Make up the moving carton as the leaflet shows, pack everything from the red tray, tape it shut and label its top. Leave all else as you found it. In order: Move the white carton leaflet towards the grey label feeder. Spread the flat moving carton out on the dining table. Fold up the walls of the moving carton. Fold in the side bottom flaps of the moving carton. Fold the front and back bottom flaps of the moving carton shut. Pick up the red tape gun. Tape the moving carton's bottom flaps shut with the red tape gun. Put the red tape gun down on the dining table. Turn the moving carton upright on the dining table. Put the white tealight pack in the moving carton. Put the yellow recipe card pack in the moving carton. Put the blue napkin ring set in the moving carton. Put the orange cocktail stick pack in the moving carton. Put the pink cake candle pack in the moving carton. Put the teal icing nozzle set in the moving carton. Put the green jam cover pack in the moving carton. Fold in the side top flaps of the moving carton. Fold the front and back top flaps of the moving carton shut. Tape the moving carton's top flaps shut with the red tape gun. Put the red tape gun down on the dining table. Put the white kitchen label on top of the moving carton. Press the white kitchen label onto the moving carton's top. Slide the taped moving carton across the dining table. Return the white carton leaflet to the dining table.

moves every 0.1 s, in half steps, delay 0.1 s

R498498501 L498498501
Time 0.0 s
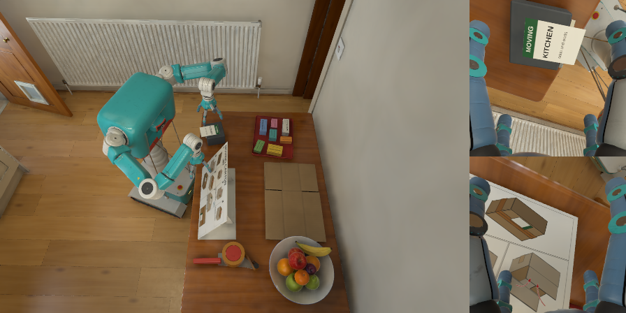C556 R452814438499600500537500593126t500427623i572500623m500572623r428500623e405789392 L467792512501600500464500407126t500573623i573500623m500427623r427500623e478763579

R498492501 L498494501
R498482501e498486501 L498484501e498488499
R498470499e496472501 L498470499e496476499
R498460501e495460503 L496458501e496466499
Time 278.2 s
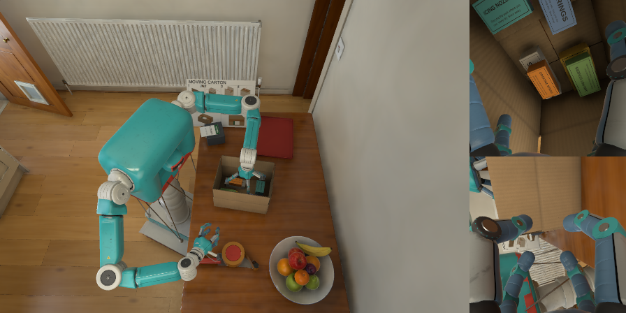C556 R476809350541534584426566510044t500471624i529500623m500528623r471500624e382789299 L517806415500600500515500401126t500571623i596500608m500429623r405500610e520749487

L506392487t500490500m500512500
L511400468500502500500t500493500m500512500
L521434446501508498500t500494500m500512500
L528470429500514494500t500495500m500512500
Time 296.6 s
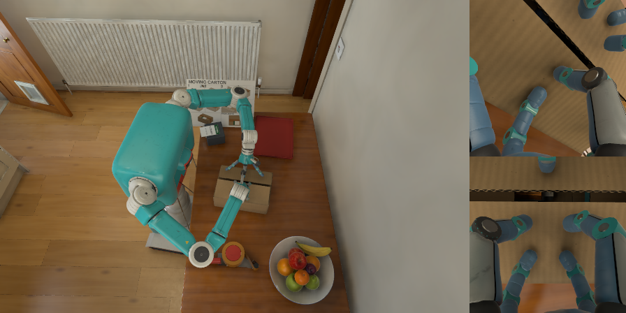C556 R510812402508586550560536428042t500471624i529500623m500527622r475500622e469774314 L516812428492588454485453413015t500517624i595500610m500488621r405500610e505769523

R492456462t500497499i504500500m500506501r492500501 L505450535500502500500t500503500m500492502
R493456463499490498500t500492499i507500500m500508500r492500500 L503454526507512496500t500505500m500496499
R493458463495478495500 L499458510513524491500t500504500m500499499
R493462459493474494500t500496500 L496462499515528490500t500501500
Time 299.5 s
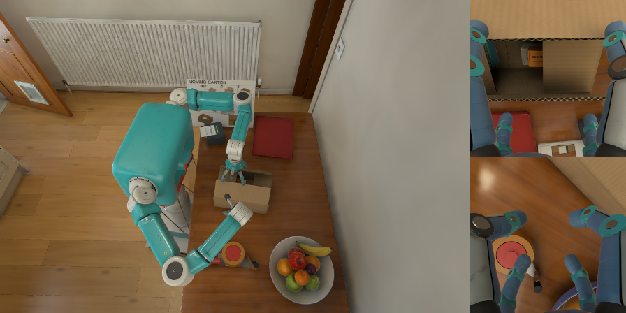C556 R503791359494594533597514479058t500464623i536500623m500536623r464500623e453755296 L502796419500600500418500442126t500573623i573500622m500429624r427500624e511747490

R482506481497486497500 L498520501
R470516465491472494500 L498540501
R464520457490468491500 L498550499t500499500
R462518457492466492500 L498550499
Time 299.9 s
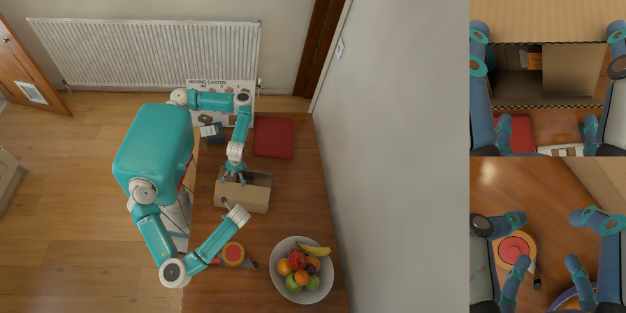C556 R499793355492595529599511489058t500464623i536500623m500536623r464500623e450755294 L502801419500600500418500442126t500573623i573500623m500428623r427500623e511750490

R462518457491466494500 L498550499
R462520457491466494500 L498552501
R464520457492466492500 L498546501
R464522457490468491500 L498542501i498500501m500504502
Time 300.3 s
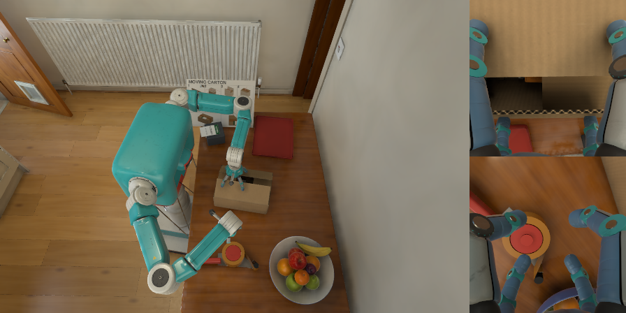C556 R490798344492598520598505517058t500464623i536500623m500536623r464500623e438754288 L502813419501600500418500442126t500573623i574500623m500424622r427500623e511756490

R466526458489468493500 L498540501m500505502
R466528458491466494500 L499538502
R469532462491466494500 L499530504m500505502r502500501
R470536465489468493500 Li498500500m500505502
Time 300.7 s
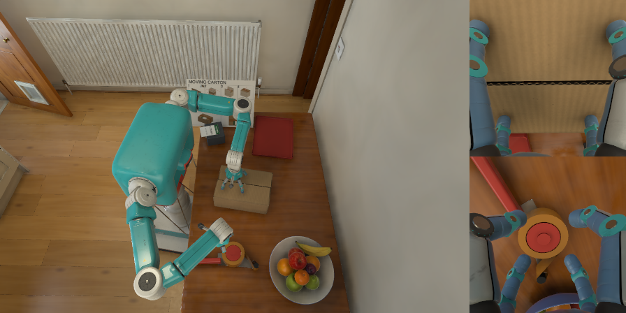C556 R483804334494599512591501541058t500464623i536500623m500536623r464500623e428753284 L503818418501600500418501443126t500573623i573500623m500426622r426500623e510759490

R475544470489468493500 Lt500499501
R478548473491466494500
R485552479492466492500 Lm500505502r503500501
R488554484492470492500 Li498500501
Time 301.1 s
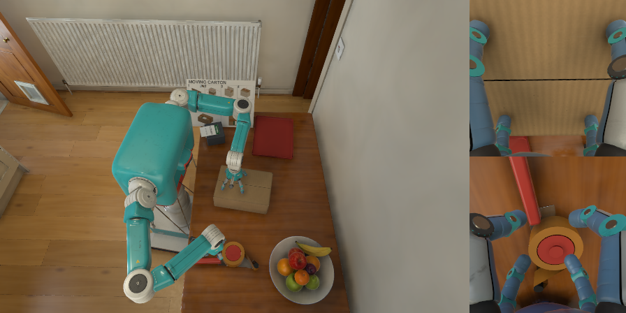C556 R477815328497600504578500563058t500464623i536500623m500536623r464500623e421753283 L503818418501600500418500443126t500573623i573500623m500426623r426500623e510759490

R489556489495480496500 Lm500506502r503500501
R491550489 Lt500498500
R496530493498498499500
R499508498 Lr504500502
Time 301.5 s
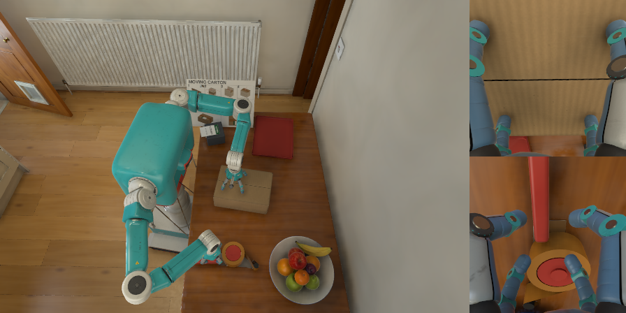C556 R475826325499600500569500572058t500464623i536500623m500536623r464500623e419757283 L503818418501600500418500443126t500573623i573500623m500426622r426500623e510759490

Lm500507503
Lt500498501i498500502
R500500500
R497520495 Lm500507503
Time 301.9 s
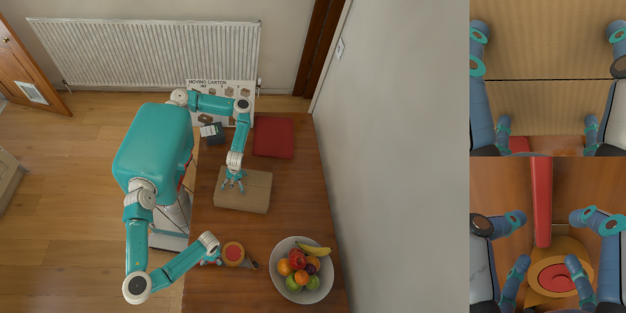C556 R475827325500600500569500572058t500464623i536500623m500536623r464500623e419757283 L503818418501600500418501443126t500573623i573500623m500426623r426500623e510759490

R494544490 Lm500507503
R494552490500498500500 Lr505500502
R498550493t500504500i496500500m500495500r504500500 Lm500508503
R499542498r505500500 Lt500498501
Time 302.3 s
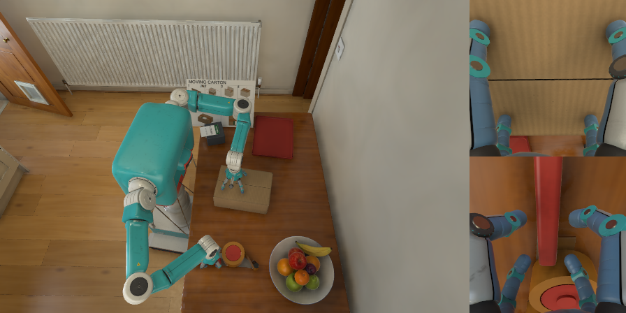C556 R474836323500600500568500573057t500465623i536500623m500535623r464500623e419760283 L503818418501600500418501443126t500573623i573500624m500426623r426500623e510759490

R500532500t500504500i495500500m500495500r505500500 Li497500500
R500518500t500503500i495500499m500494499r505500499
Rt500512496i483500494m500482493r517500494
Rt500503499i495500499m500494498r506500499 Lr506500502
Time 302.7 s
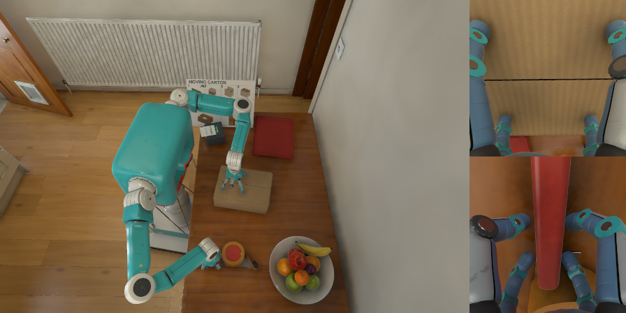C556 R474842323500600500568500573039t500472622i526500621m500525622r474500622e419765283 L503818418501600500418501443126t500573623i573500623m500426623r427500623e510759490

Rt500509497i488500496m500487495r513500495 Lm500509503
Rt500516493i477500489m500476488r524500488
Rt500527484i464500474m500463473r537500473
Rt500526484i465500474m500463472r537500472 Li497500502
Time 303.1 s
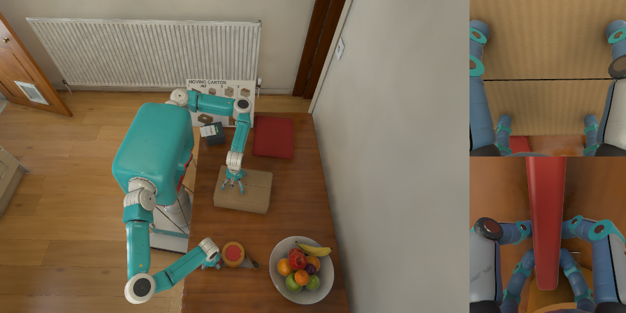C556 R474842323500600500568500573029t500478620i520500620m500521620r478500620e419765283 L503818418501600500418501443126t500573623i573500623m500427623r427500623e510759490

Rm500463471 Lr506500502
hold
Rt500524485
hold
Lm500510503
R502490501 Lm500510504
R502450501502500501500
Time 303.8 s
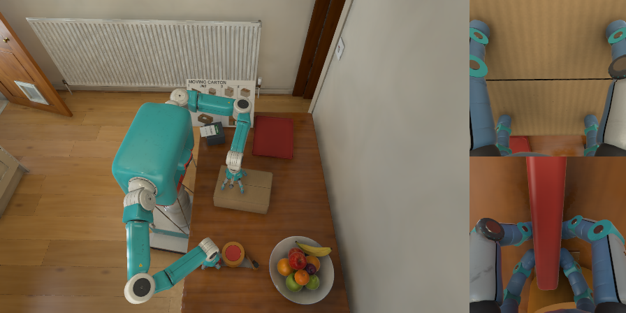C556 R474842323500600500568500573028t500479620i520500620m500521621r478500620e419764283 L503818418501600500418501443126t500573623i573500623m500427623r427500623e510759490

R500408500503502503500
R502396501512510509500m500463469r537501470 Lr507500503
R504404501521520514500 Lt500498502
R508406502525522515500 Lm500510504
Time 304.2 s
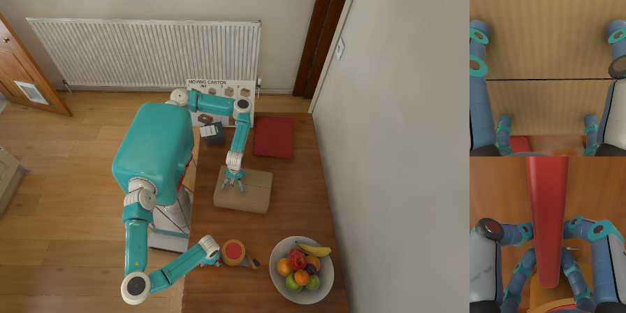C556 R474825323494600506572500569028t500480620i520500620m500521621r478500621e418754282 L503818418501600500418501443126t500573623i573500623m500427623r427500623e510759490

R511404505524522517500 Lt500497501
R516410511524522517500e510474503 Lm500511503
R521414516524524517500e514484502
R525416521524524517500t500522486i465501473r537501470e522492504
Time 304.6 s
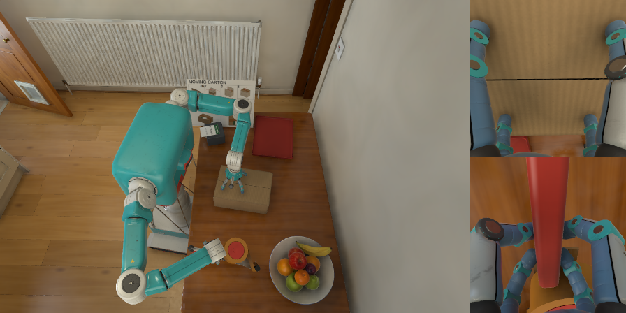C556 R476805325483595526583500555028t500480620i520500620m500521621r478500621e420748283 L503818418501600500418501443126t500573623i573500623m500427623r427500623e510758490

R528418526525522515500i465501473m500463468r537501470
R531422529525522515500i465501473r537501470
R533424532524522517500i465501473r537501470
R536426535524522517500t500522487i465502474r537501470
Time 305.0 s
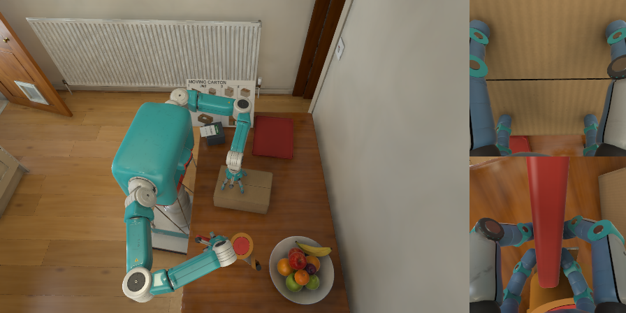C556 R482788332477586546592503540028t500480619i520500620m500521621r478500621e428749285 L503818418501600500418501443126t500573623i573500623m500427623r427500623e510759490

R538430535525522515500i465502474r537502470 Lm500511504
R541434538525522515500i465502474r537502470 Li496500501
R544438543524524517500i465502473r537502470
R549444547524524517500i465502474r537502470
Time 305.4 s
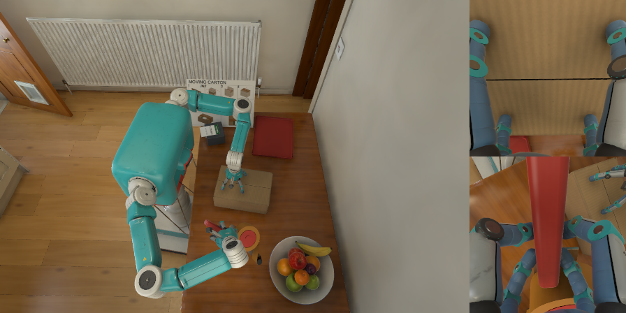C556 R491773340475572565596510525028t500480619i520500620m500521621r478500621e438750288 L503818418501600500418501443126t500573623i573500623m500427623r427500623e510759490

R555452550524522517500i465502474r537502470 Lr507500503
R558462553525522515500i465502474m499462467r537502470
R560470554525522515500i465502473m499462467r537502470e542508522
R560478554522524516500i465502473m499462467r537502470e541514524
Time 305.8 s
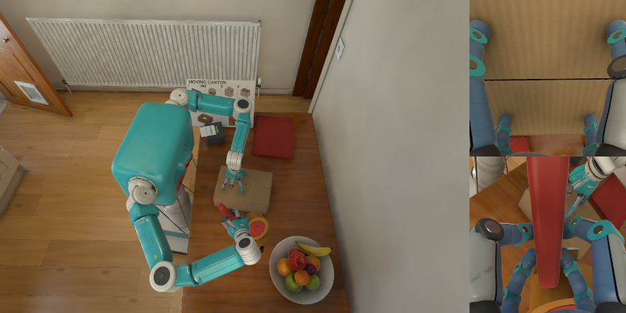C556 R502765350478557579597520513028t500480619i520500620m500520621r478500621e446753291 L503818418501600500418501443126t500573623i573500623m500427623r427500623e510759490

R561484556522524516500i465502473m499462467r537502470e539522525
R563488559525522515500i465502473m499462467r537502470e540534529
R565492559525522515500i465503473m499462467r537502470e539544533 Lt500497500r508500502
R565494557524524517500i465503473m499462467r537503470e539556540 Li496500502
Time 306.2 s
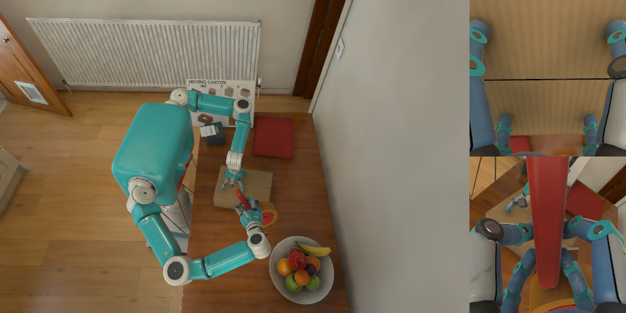C556 R517761364487536592594533500028t500479620i520500620m500520621r478500621e458760299 L503818418501600500418501443126t500573623i573500623m500427623r427500623e510759490

R563492557524524517500t500522488i465503474m499462467r538503470e537552541
R563492557524524517500i465503474m499462467r538503470e532548542 Lt500497501m500512504
R563492559524524517500i465503474m499462467r538503470
R563492559524522517500i465503473m499462467r538503470 Lt500497502
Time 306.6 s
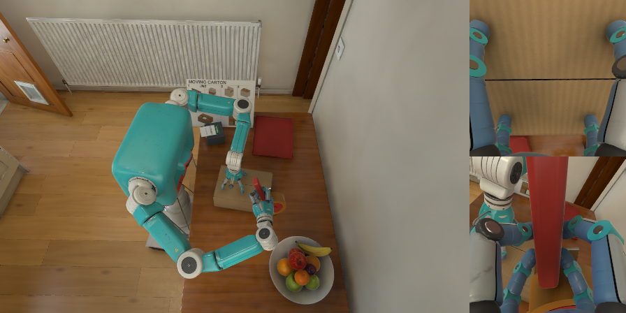C556 R532760377501518598588547491028t500479620i520500620m500520621r478500621e465770309 L503818418501600500418501443126t500573622i573500623m500427623r427500623e510759490

R563492559522522516500t500522487i465503473m499462467r538503470
R566494562517518513500i465503473m499462466r538503470
R569498566512514509500i465503473m499462466r538503470 Lr508500503
R571508573507508504500i466503473m499462466r538503469
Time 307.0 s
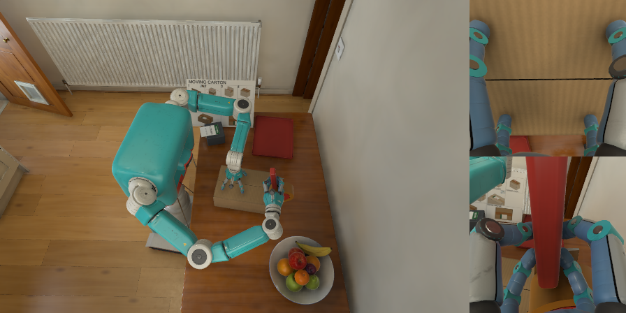C556 R547759390514503599580559487028t500479620i520500620m500520621r478500621e473773321 L503818418501600500418501443126t500573623i573500623m500427623r427500623e510759490

R567524574i466503473m499462466r538503469
R545548564i466503473m499462466r538503470
R522564548i466503473m499462466r537503470
R505562528t500521488i466503473m499462466r538503470
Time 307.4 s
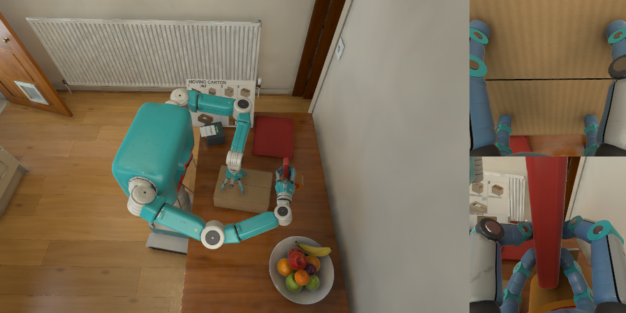C556 R559767404516501599579560486028t500479620i520500620m500520621r478500621e481774338 L503818418501600500418501443126t500573623i573500623m500427623r427500623e510759490

R498546516i466503474m499462466r537503471
R495536511i466503474m499462466r537503471
R495534509500500500500i466503473m499462465r537503470e496512505 Lr508500504
R496520507i466503473m499462465r537503470
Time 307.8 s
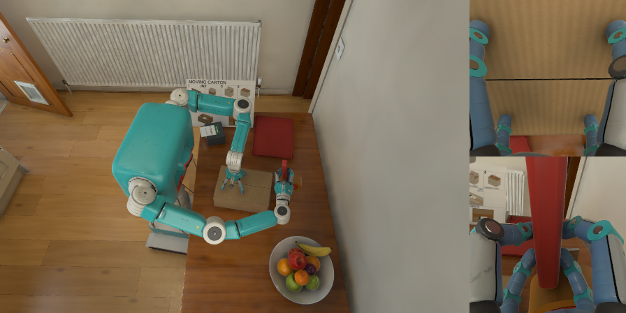C556 R559778408516501599579560486028t500479620i520500620m500520621r478500621e480779340 L503818418501600500418501443126t500573623i573500623m500427623r427500623e510759490

Ri466503473m499462465r537503470
Ri466503473m499462465r537503470 Lr508500503
Ri466503473m499462465r537503470
Ri466503473m499462465r537503470
R497500497495500503500i466503473m499462465r537503470
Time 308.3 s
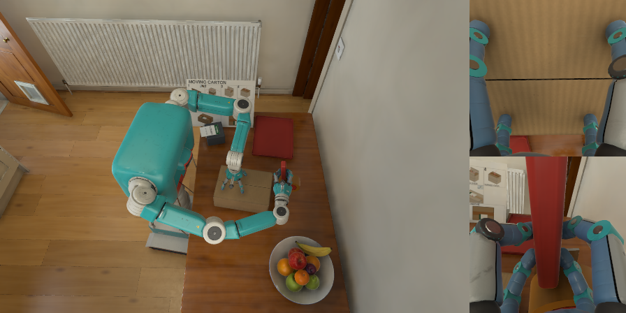C556 R559780409516502599578561486028t500479620i520500620m500520621r478500621e480779340 L503818418501600500418501443126t500573623i573500623m500427623r427500624e510759490

R493504496492500508500i466503473m499462465r537503470 Lr508500502
R490504497495500511500i466504474m499462465r537503471
R492502500499500512500t500521489i466504474m499462465r537503471
R492500500501500513500i466504474m499462465r537503471 Li495500502
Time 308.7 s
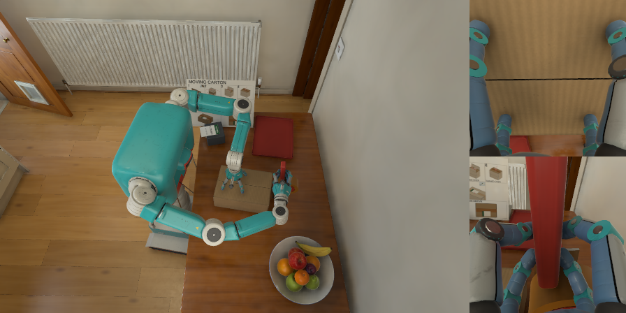C556 R558781408516506599575564484028t500479620i520500620m500520621r478500621e479779338 L503818418501600500418501443126t500573623i573500623m500427623r427500623e510759490

R494500500501500511500i466504474m499462465r537503471
R493498502502500509500t500521488i467504474m499462466r538503469
Ri467504474m499462466r538503469
Ri467504475m499462466r538503469
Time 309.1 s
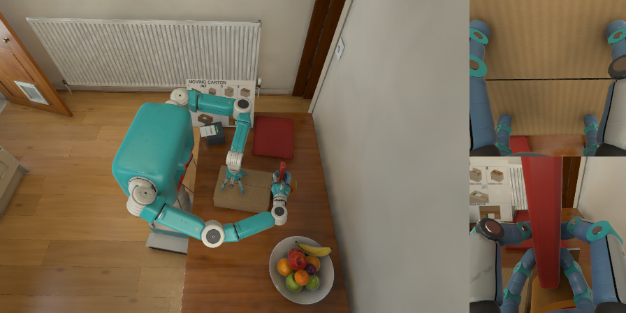C556 R557781408517506598571569484029t500478621i519500620m500521621r479500621e479779336 L503818418501600500418501443126t500573623i573500623m500427623r427500623e510759490

Ri467504475m498462466r538503469 Lt500496502
R495494503i467504475m498462466r538503469
R498480501i467504475m498462466r538503469
R498464501i467504475m498462466r538503469
R495456503i467504475m498462466r538503469 Lm500512505
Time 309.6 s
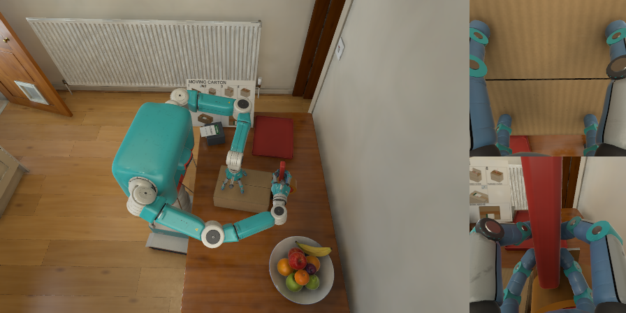C556 R557779408516506598571568484029t500478621i519500620m500521621r479500621e479778336 L503818418501600500418501443126t500573624i573500623m500427623r427500623e510759490

R495456503i467504475m498462466r538504469
R496454501i468504475m498462466r538504469 Lt500497501
R495454503i468504475m498462466r538504469 Lm500512504
R495450503501498504500i468504475m498462465r538504469
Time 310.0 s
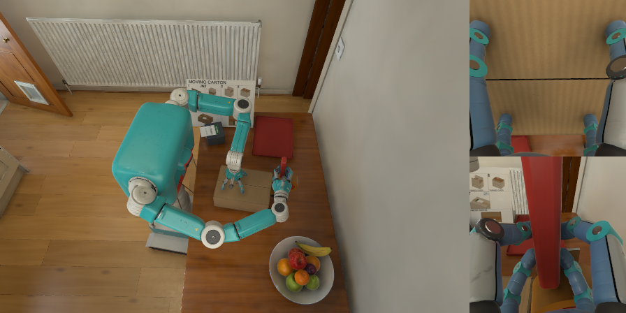C556 R557770408516507598571568484029t500478621i519500620m500521621r479500621e480774334 L503818418501600500418501443126t500573623i572500623m500428624r428500623e510759490

R491450502501498502500i468504475m498462465r538504469 Lm500512503r507500503
R482464504500500500500i467504475m498462466r537504471
R478484504t500521489i467504475m498462466r537504471e488500474 Lt500496501
R483494502i467504475m498462466r537504471e491502481
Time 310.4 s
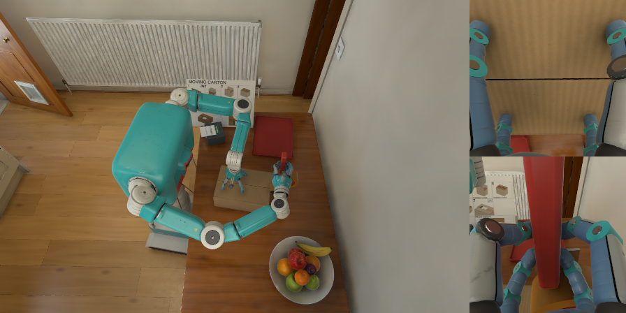C556 R554763409516507599571568484029t500479620i519500620m500521621r478500621e479772331 L503818418501600500418501443126t500573623i573500623m500428623r428500623e510759490

Ri467504475m498462465r537504471e496502493
R500496500501500498500i467504475m498462465r537504471
Ri467504475m498462465r537504471 Li496500501m500511503
Ri467504475m498462465r537504471 Lr507500502
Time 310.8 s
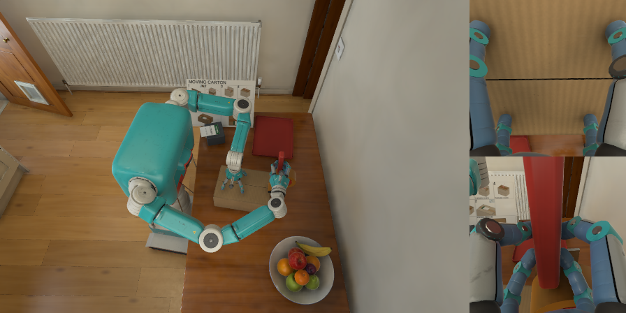C556 R553763409516507598571568484029t500479621i519500620m500521621r478500621e478772330 L503818418501600500418501443126t500573623i573500623m500428623r428500623e510759490

Ri467504475m498462465r537504471
R498500501i467504475m498462465r537504471 Li496500502
R496504501i467504475m498462465r537504471 Lm500511504
R494508500501500498500t500520489i467504475m498462465r537504471
R494508500i467504475m498462465r537504471 Lr506500503
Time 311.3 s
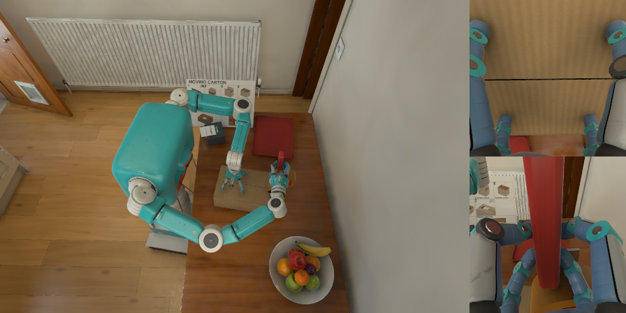C556 R552764409516506599571568484029t500479621i519500620m500521621r478500621e478774330 L503818418501600500418501443126t500573623i573500623m500427623r428500623e510759490

R494506500i468504475m498462465r537504471 Lt500497501
R494508500i468504475m498462465r537504471
R502496501i468504475m498462465r537504471 L500498500500500500500
Ri467504475m498462465r537504471
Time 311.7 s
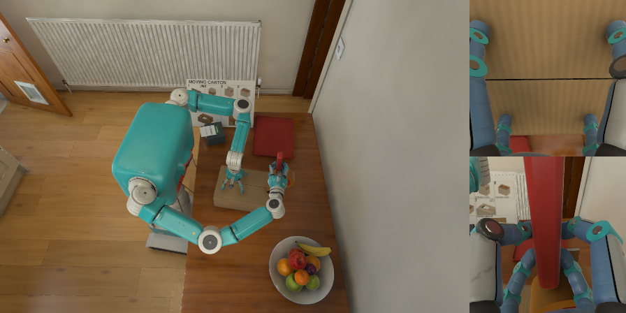C556 R551765409516506599572568484029t500479621i520500620m500521621r478500621e478775329 L503818419501600500418501443126t500573623i573500623m500428623r428500624e510758490

Ri467504475m498462465r537504471
Ri468505475m498462465r537504471 Lt500500501m500505502r503500501
Ri468505475m498462464r537504470 Lt500501500m500504501r503500500
Ri468505476m498462465r537504471 Li499500500m500503501r502500500
R494498500499500498500i468505476m498462465r537504471 L497494503t500496499i495500499m500503499r504500499
